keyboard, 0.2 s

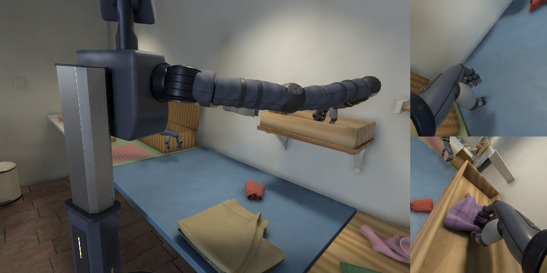R 501 188 921, 2 97 24, -51 -19 84, 32, tips 15 24 124, 21 71 126, 4 70 125, -13 71 122, -27 73 109. L -164 454 1298, 13 99 5, -95 14 -29, 36, tips 15 -21 124, 21 -73 126, 4 -72 125, -13 -72 121, -28 -75 109. Base. Camera 556, 1 27 96, 100 -5 0

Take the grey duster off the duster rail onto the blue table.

R> d1 r9 s3 e1 L> x1
